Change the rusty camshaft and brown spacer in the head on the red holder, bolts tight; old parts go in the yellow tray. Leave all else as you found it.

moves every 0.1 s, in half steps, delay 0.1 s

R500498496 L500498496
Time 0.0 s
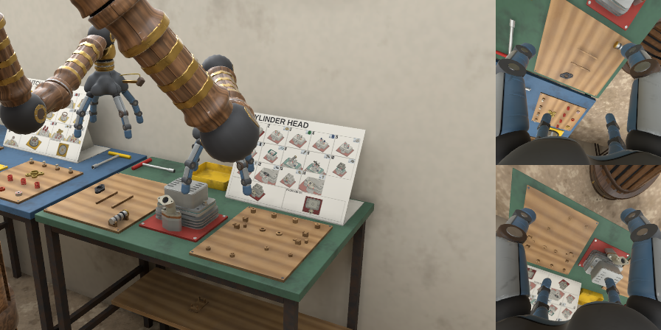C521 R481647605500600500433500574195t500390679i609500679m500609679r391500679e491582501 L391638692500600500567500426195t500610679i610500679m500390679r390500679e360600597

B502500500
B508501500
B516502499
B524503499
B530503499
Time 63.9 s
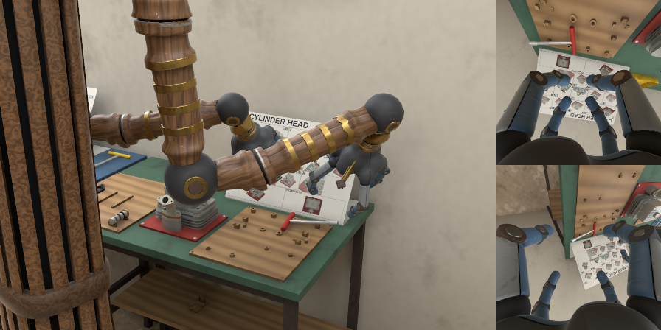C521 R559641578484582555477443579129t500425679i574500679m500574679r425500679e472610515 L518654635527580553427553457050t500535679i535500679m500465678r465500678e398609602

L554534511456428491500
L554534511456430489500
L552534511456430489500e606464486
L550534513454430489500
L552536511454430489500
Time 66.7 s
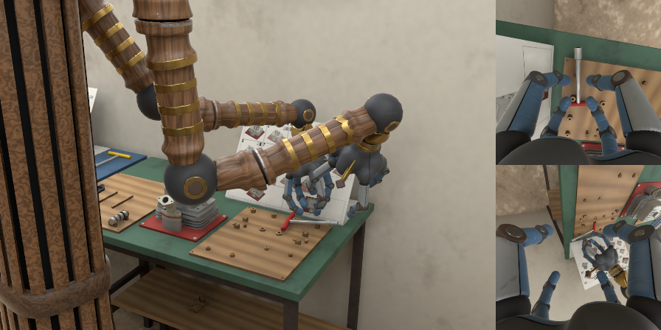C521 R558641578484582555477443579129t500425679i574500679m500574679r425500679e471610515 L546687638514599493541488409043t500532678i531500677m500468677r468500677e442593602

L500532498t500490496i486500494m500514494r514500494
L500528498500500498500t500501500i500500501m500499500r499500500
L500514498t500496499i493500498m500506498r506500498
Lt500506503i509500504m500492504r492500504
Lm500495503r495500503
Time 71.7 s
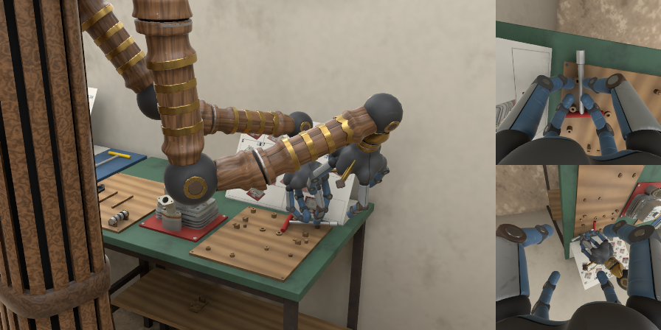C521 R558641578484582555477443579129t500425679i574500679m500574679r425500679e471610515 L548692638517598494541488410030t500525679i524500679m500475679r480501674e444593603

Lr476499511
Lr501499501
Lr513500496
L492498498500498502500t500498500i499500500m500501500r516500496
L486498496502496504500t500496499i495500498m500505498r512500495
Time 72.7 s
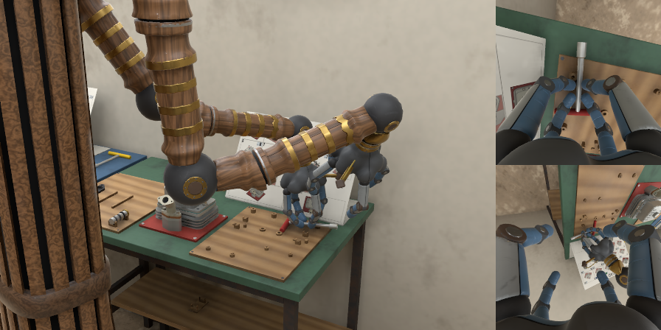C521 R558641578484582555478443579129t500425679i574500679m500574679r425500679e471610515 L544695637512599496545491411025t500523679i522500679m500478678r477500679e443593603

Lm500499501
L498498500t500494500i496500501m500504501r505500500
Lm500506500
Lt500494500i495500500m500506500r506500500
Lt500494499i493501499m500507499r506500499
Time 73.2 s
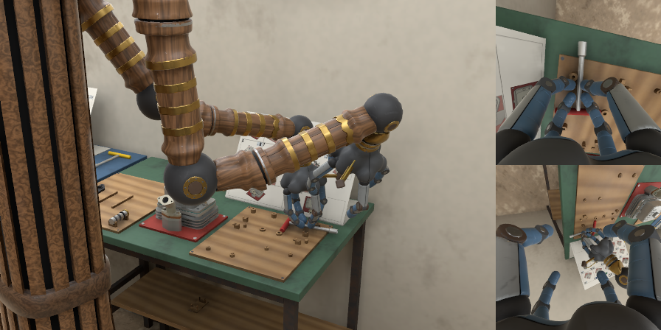C521 R558641578484582555477443579129t500425679i574500679m500574679r425500679e471610515 L544695637511599496545491411016t500518679i519499680m500481680r481500679e444592603

Lt500494499i494501499m500506499r501500499
Li494500499m500506499
Lt500500499i495500500m500505500
Li495500500m500505500
Li495500500m500506499
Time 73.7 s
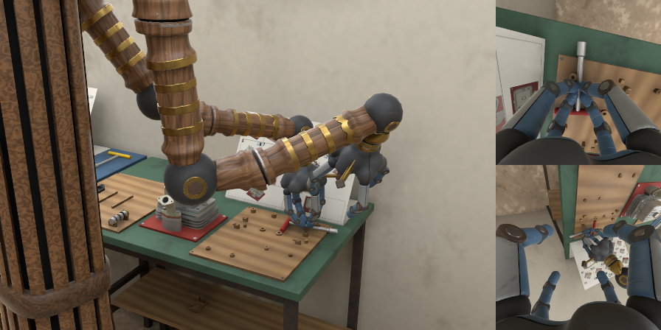C521 R558641578484582555477443579129t500425679i574500679m500574679r425500679e471610515 L544695637511599496545491411008t500516679i512501680m500488680r482500678e444592603

hold
Lt500489494i484499490m500516490r514500492
Lt500479487i471499478m500530478r528500482
Lt500471481i461499467m500539467r537499473
hold
L496492502t500475483i462501468r530496477
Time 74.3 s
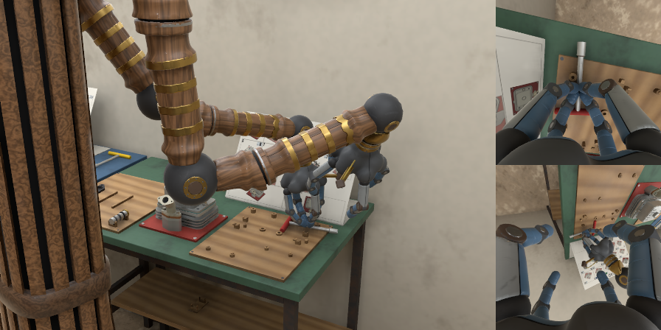C521 R558641578484582555477442579129t500425679i574500679m500574679r425500679e471610515 L544695636512599496545491411004t500512677i510498679m501488680r489504675e443593603

L494478502
L494468500i465500470m502538469
L494466500t500503502i500500501m502502500r493499505
L494476500t500500502i498500501m502504500r496499505e504498490
L496488500t500499502e508496494
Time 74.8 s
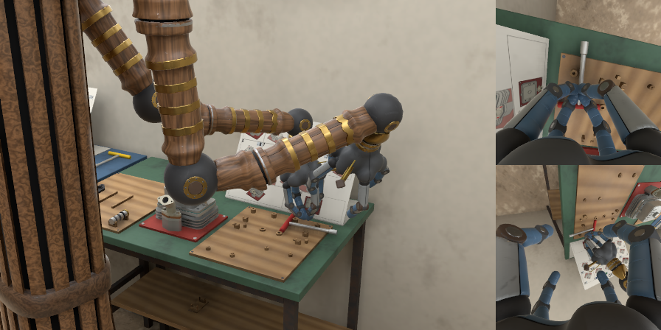C521 R558641578484582555477443579129t500425679i574500679m500574679r425500679e471610515 L544688637512599496545491411003t500512678i509500679m498489680r488501676e441594600

L498494500t500496500r502499501
Lt500494499r505499500
Lt500494499
Lt500494499r506500500
Lt500495498i494501497m501507496r507500498
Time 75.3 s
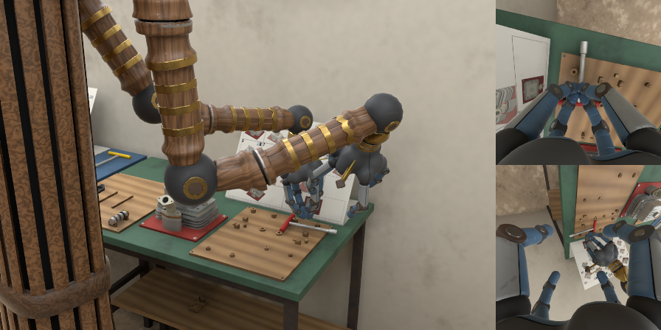C521 R558641578484582555477443579129t500425679i574500679m500574679r425500679e471610515 L544688637511599496545491411003t500511681i511499681m499488682r487500680e441594600

Lt500493496i490501495m501511494r507500496
L496504498502502504500t500497497i494501496m501507496r503500496
L494508498502506508500t500506498i504502498m500497497r496500498
L494510498504508508500t500510498i512502499m500489499r491500499
L494510498504508508500t500511500i512501499m500489499r491499500
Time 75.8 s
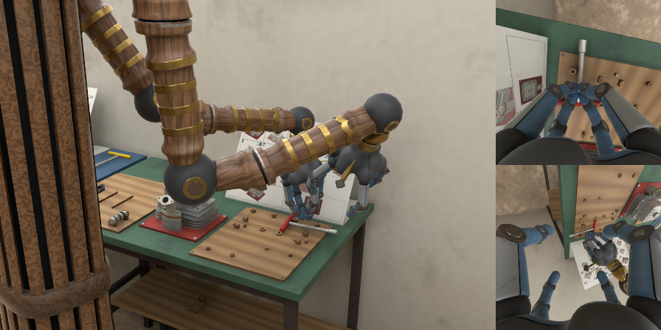C521 R558641578484582555477443579129t500425679i574500679m500574679r425500679e471610515 L543689637507600497543494410006t500513679i512500680m499487680r486500679e444592601

L494510498504506510500t500507500i509500500m500491500r493500500
L494508498504506510500i504499500m501497499
L494504498
L496502498
L496510500
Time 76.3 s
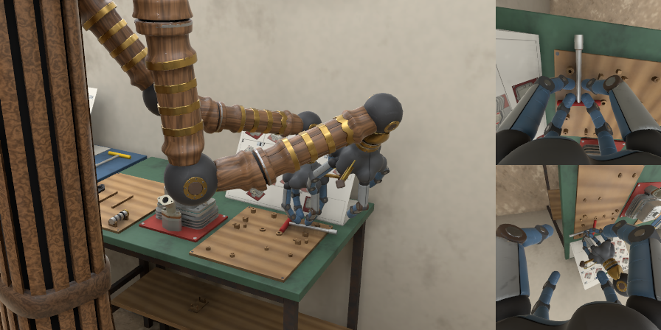C521 R558641578484582555477443579129t500425679i574500679m500574679r425500679e471610515 L542692636500600500538500408024t500522679i523500679m500478678r478500678e448590602

L496518500
L496520500
L498516500
L498508500
Lm500499501
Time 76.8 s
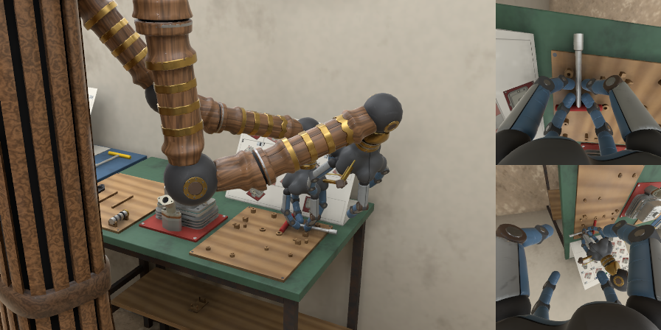C521 R558641578484582555477443579129t500425679i574500679m500574679r425500679e471610515 L542696636500600500538500408023t500522679i522499679m500479678r478500679e449589603

Lt500498500i498501500m500500501r502500500
Lt500496500i495501500m500503501r504500500
Lt500496500m500504500
Lt500495500i495500500m500505500r505500500
Lt500501500i499500500m500505500r499500500
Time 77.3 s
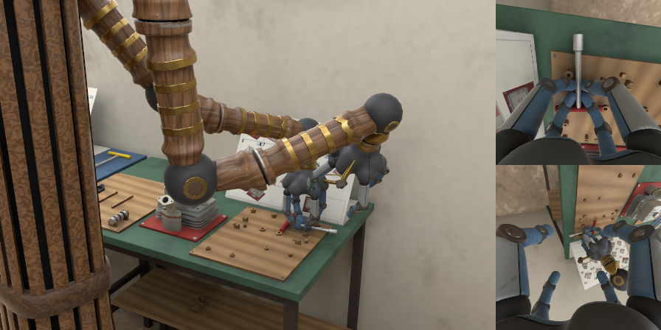C521 R558641578484582555477443579129t500425679i574500679m500574679r425500679e471610515 L542696636501600500538500408017t500518679i519500679m500482679r481500679e449589603

Lt500496497i493500496m499506496r506500496
Lt500486491i478500487m499520487r521500487
Lt500476485i467501477m499532477r533499477
Lt500475484i468503476m498532476r532498477
L496490500t500481487r529496479
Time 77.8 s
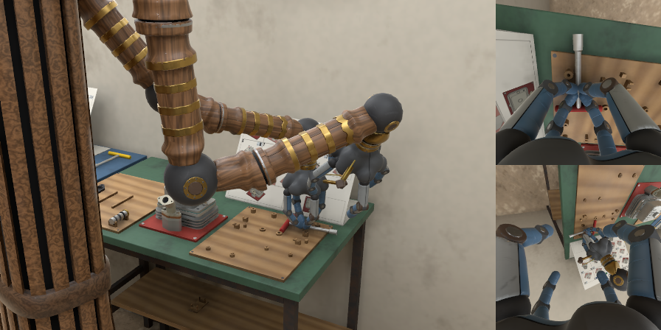C521 R558641578484582555477443579129t500425679i574500679m500574679r425500679e471610515 L542696636501600500538500408005t500512675i512498676m502488676r488503675e449589603

L496476500t500481487i469504476
L498470500m497531476r529495478
L496472500i469505476
L496482500
L498490500i469506476r529494478
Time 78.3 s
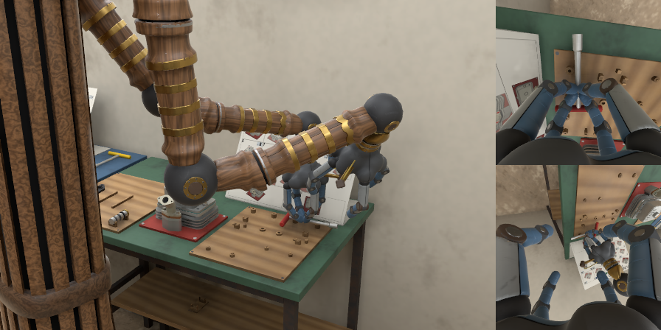C521 R558641578484582555477442579129t500425679i574500679m500574679r425500679e471610515 L542691636501600500538500408004t500512675i512498676m502488676r488503675e447591602

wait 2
Lm496531476r528492478
hold
Li469507475
hold
L496494500i469508475r529491478
L490476498
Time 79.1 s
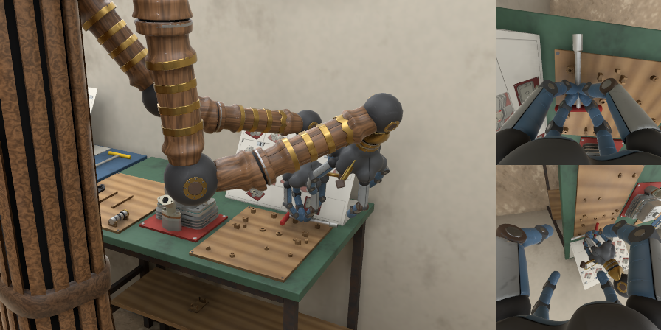C521 R558641578484582555477443579129t500425679i574500679m500574679r425500679e471610515 L542690636501600500538500408004t500512675i512498676m502488676r488503675e447590602

L484454496500504500500
L480436496504518502500i469509475m495531476r528490478
L476430494508536504500
L478442494512550504500i468502476m498531476r530497477
L480460496516560506500
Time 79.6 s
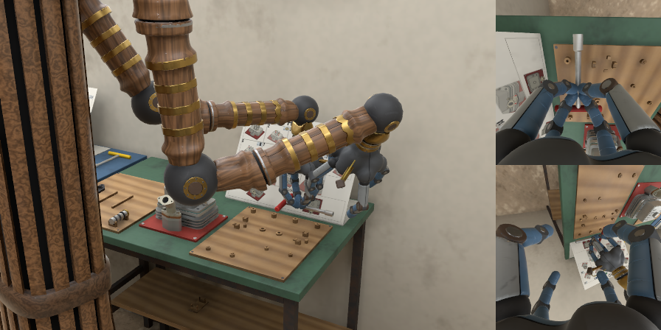C521 R558641578484582555477442579129t500425679i574500679m500574679r425500679e471610515 L538676635500600504520504402004t500512675i512498676m502488676r488503675e438596598

L482472498516564506500
R498498504 L484478498516566506500
R492490518 L484480498516566506500
R485480536 L482478498516564506500
R481474550 L482478500516564506500
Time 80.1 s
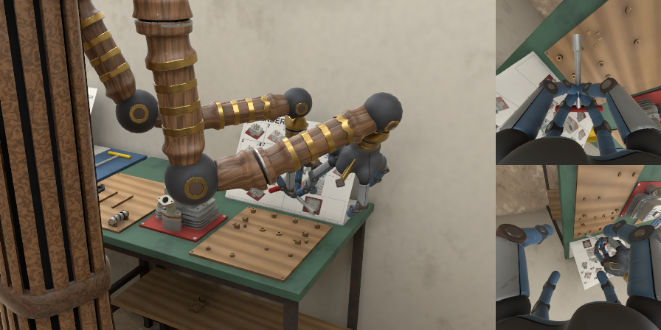C521 R558640581484582555478442579129t500425679i574500679m500574679r425500679e472610516 L534669635504598520459519411004t500512675i512498676m502488676r488503675e427601599

R481472556 L482478500516564504500
R481474558 L482478498516564504500
R481474558 L482478498516566506500
R481472558 L482478498516566506500
R481470556 L482478500516564504500
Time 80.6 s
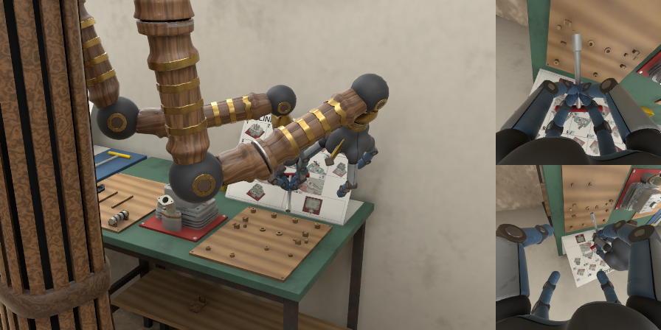C521 R553633596484582555478443579129t500425679i574500679m500574679r425500679e475610518 L530663635515595529414527457004t500512675i512498676m502488676r488503675e414606602

R479472556 L482480500516564504500
R479472558502502502500 L482478500516566504500
R481472558 L480478502518564502500
R479472558500500500500 L478476506520564500500
R481472558 L476474512524562496500
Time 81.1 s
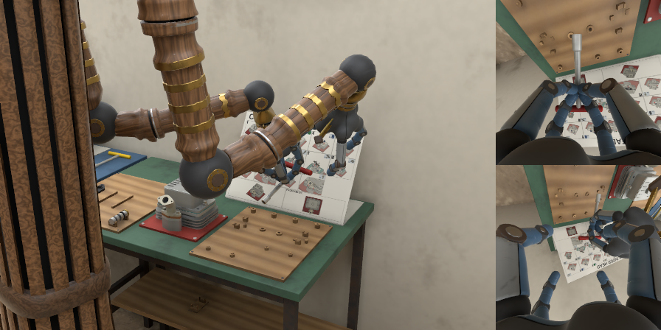C521 R549626613483582555479443579129t500425679i574500679m500574679r425500679e480609522 L526658636531590530406526520004t500512675i512498676m502488676r488503675e399609604

R479472558 L474472516528558490500
R479472556 L468472526534550479500
R481472556 L465470537538544469500e376500522
R481472556 L463470543537536461500i468503475
R481474552 L463470545537528455500
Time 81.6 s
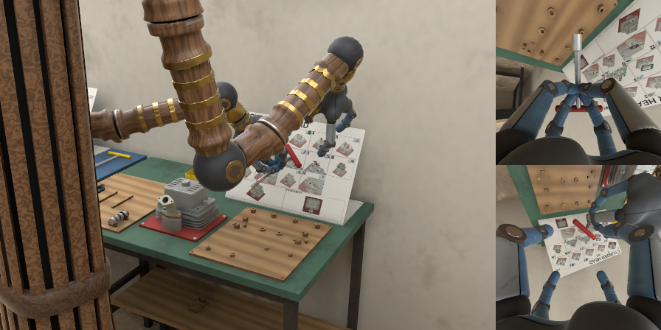C521 R544618629484582555479443579129t500425679i574500679m500574679r425500679e487607528 L520649643561572533433525569004t500512675i512498676m502488676r488503675e370610609

R483476550 L465474547533522455500e388478528
R485478546502500502500 L469476544529518456500e412478519
R489480540 L473478542529516456500e436482499
R490484530 L475482536525512460500
R490486524 L476484530521512466500
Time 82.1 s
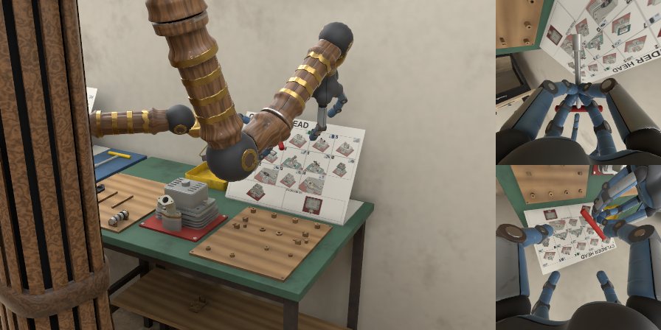C521 R541613642483582555479442579129t500425679i574500679m500574679r425500679e493604534 L513641656589531534458524588004t500512675i512498676m502488676r488503675e348605611

R492488518 L478486528522512468500
R494490510 L482488524520510470500
L486488522516508474500
R500498498 L490490514510504484500
L496494506
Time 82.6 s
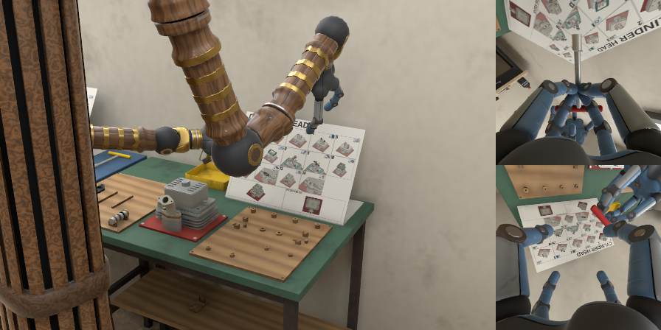C521 R539611646483582555479442579129t500425679i574500679m500574679r425500679e494604536 L508637663596501528472517595004t500512675i512498676m502488676r488503675e351606600

hold
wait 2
R498498498
hold
R500500498 L500498496
R500500496
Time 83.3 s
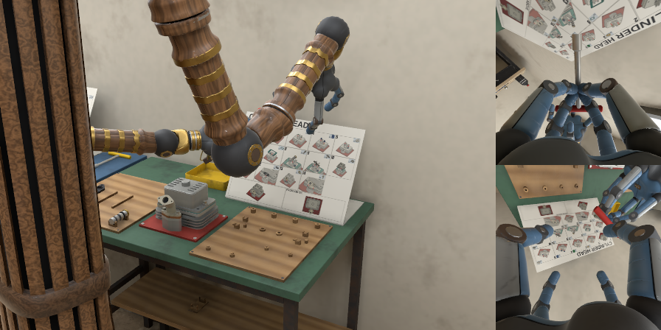C521 R540611646483582555479442579129t500425679i574500679m500574679r425500679e494604536 L508636663596500528472517595004t500512675i512498676m502488676r488503675e351606600

R500498496 Li468504474r529495477
hold
hold
R478502502500502498500
R456506505
R438508507500500498500
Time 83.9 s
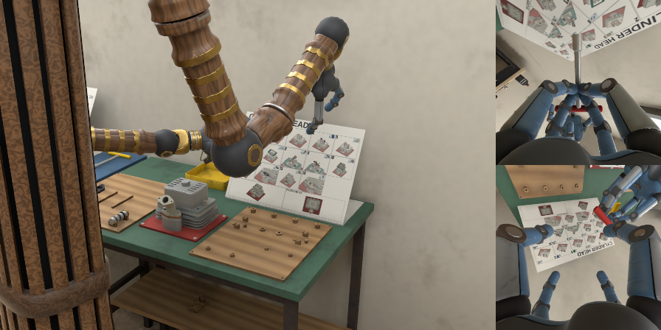C521 R537611646484582555479442579129t500425679i574500679m500574679r425500679e491605535 L508636663596500528472517595004t500512675i512498676m502488676r488503675e351606600

R430510509498500496500
R424514511498500496500
R428516511500502496500
R442520515
R458524517500500498500
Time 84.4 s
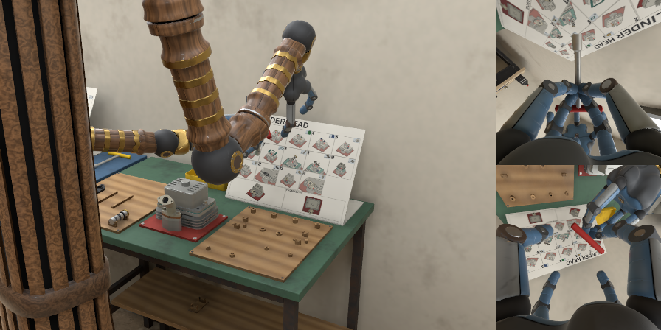C521 R518615650487583555478444580129t500425679i574500679m500574679r425500679e481607532 L508636663596500528472517595004t500512675i512498676m502488676r488503675e351606600

R474530518
R484530518
R490526516
R494522512
R496512504
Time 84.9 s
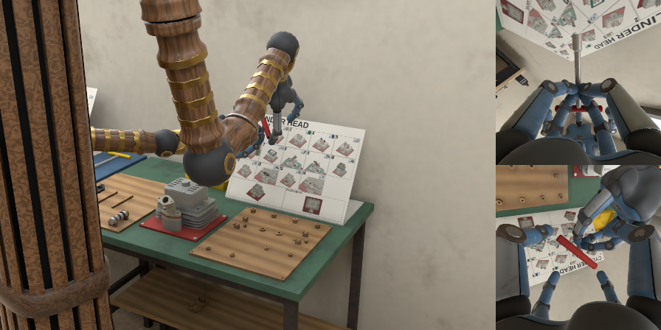C521 R513623656487583554478444580129t500425679i574500679m500574679r425500679e480608532 L508636663596500528472517595004t500512675i512498676m502488676r488503675e351606600

R498504500
hold
hold
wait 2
R500496498500498500500
R500496500498496500500t500503500i497500500m500497500r503500500
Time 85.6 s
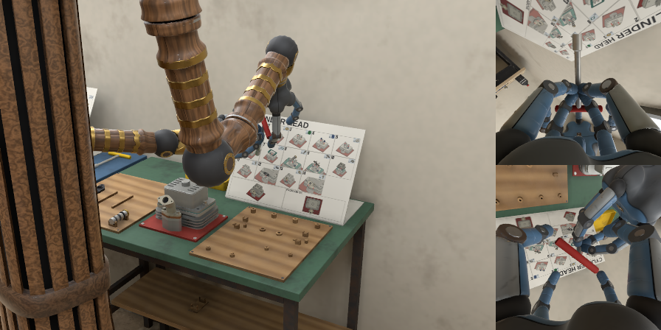C521 R513625656487583554478444580129t500425679i574500679m500574679r425500679e480608532 L508636663596500528472517595004t500512675i512498676m502488676r488503675e351606600

Rt500505500i495500500m500495500r505500500
R498498498500498500500t500505500i495500500m500495500r505500500
Rt500505500i495500500m500495500r505500500
Rt500505500i495500500m500495500r505500500
Rt500505500i495500500m500495500r505500500
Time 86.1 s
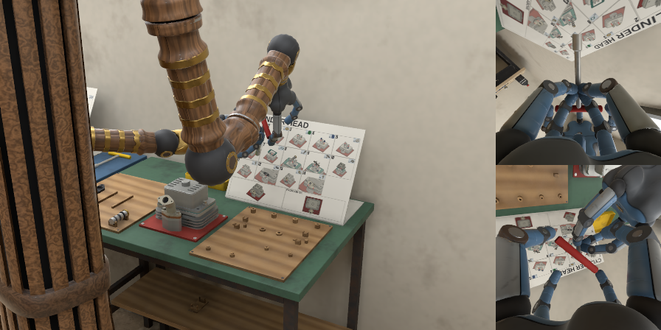C521 R513624657486583554476445580117t500432679i568500679m500569679r431500679e480607533 L508636663596500528472517595004t500512675i512498676m502488676r488503675e351606600

Rt500505500i495500500m500495500r505500500
Rt500505500i495500500m500495500r505500500
Rt500505500i495500500m500495500r505500500
Rt500499500i495500500m500499500r505500500
Rt500499500i495500500r505500500
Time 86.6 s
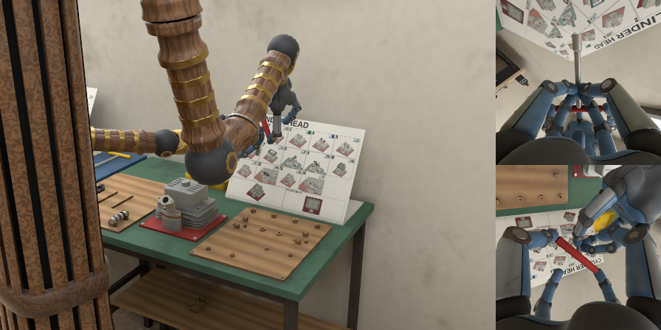C521 R513624657486583554476445580107t500437679i561500679m500563679r438500679e480607533 L508636664596500528472517595004t500512675i512498676m502488676r488503675e351606600

Ri495500500r505500500
Ri495500500r505500500
Ri495500500r505500500
Ri495500500r505500500
Ri495500500r505500500
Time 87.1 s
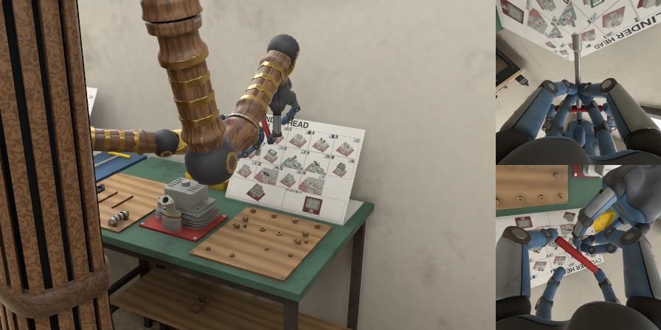C521 R513624657486583554476445580108t500435679i554500679m500564679r445500679e480607533 L508636663596500528472517595004t500512675i512498676m502488676r488503675e351606600

Ri495500500r505500500
Ri495500500r505500500
Ri495500500r505500500
Ri495500500r505500500 Li468505474r529494478
Ri495500500r505500500
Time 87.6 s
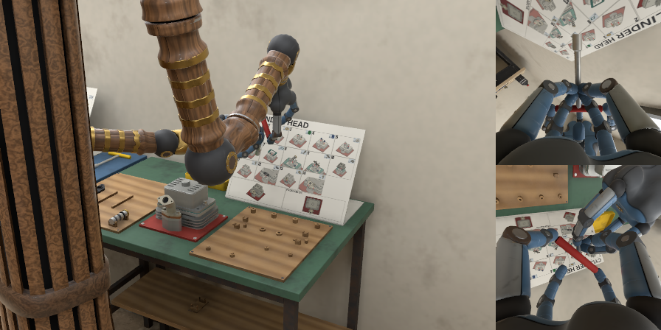C521 R513624657486583554476445580109t500435679i547500679m500564679r453500679e480607533 L508636663596500528472517595004t500512675i512498676m502488676r488503675e351606600

Ri495500500r505500500
Ri495500500r505500500
Ri495500500r505500500
Ri495500500r505500500
Ri495500500r505500500
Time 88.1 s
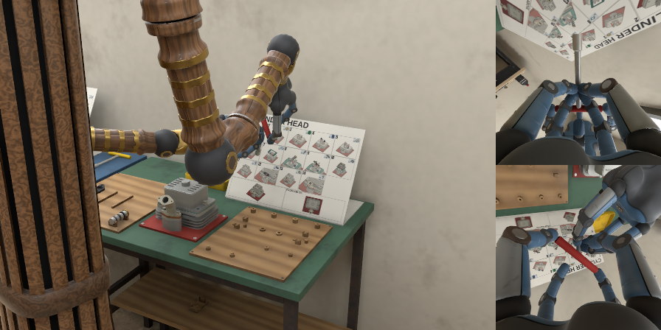C521 R513624657486583554476445580109t500435679i539500679m500564679r460500679e480607533 L508636663596500528472517595004t500512675i512498676m502488676r488503675e351606600

Ri495500500r505500500
Ri495500500r505500500
Ri495500500r505500500
Ri495500500r505500500
Ri495500500r505500500
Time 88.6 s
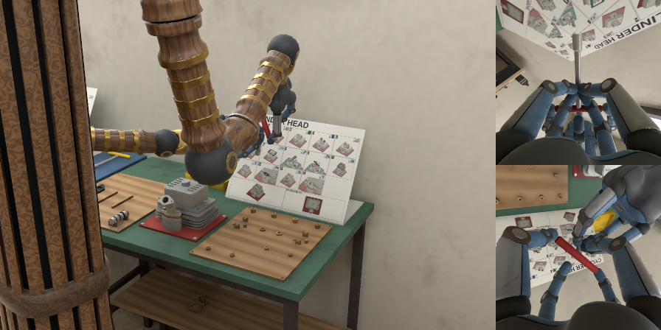C521 R513624657486583554476445580109t500435679i532500679m500564679r467500679e480607533 L508636663596500528472517595004t500512675i512498676m502488676r488503675e351606600

Ri495500500r505500500
Ri495500500r505500500
Ri495500500r505500500
Ri495500500r505500500
Ri495500500r505500500
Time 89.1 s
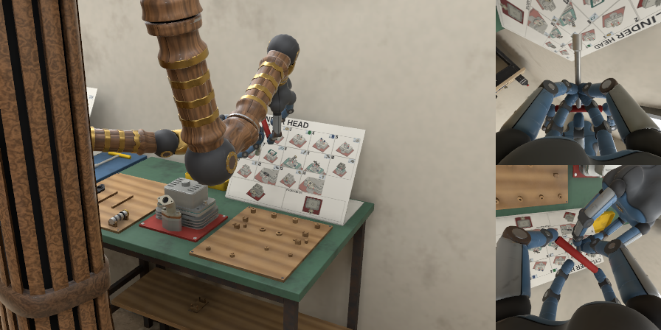C521 R513624657486583554476445580109t500435679i525500679m500564679r474500679e480607533 L508636663596500528472517595004t500512675i512498676m502488676r488503675e351606600

Ri494500500r505500500
Ri494500500r506500500
Ri494500500r506500500
Ri494500500r506500500
Ri494500500r506500500
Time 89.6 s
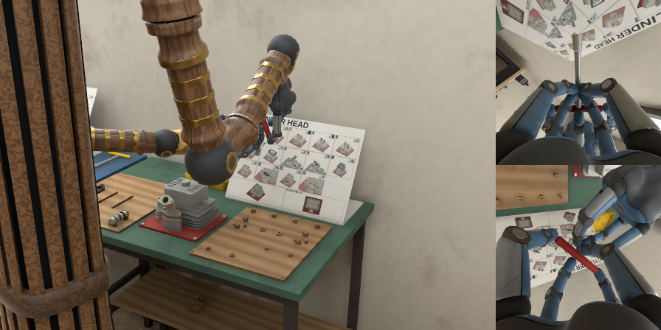C521 R513624657486583554476445580109t500435679i517500680m500564679r482500679e480607533 L508636663596500528472517595004t500512675i512498676m502488676r488503675e351606600

Ri499500499r506500500
Rt500505499i491500495m500493499r508500496
Rt500517496i476500484m500476494r522500485
Rt500528492i463500473m500462488r534500473
Rt500531491i460500469m500458485r538500469
Rm500458486r537500470 Li467506474m499531477r529493478
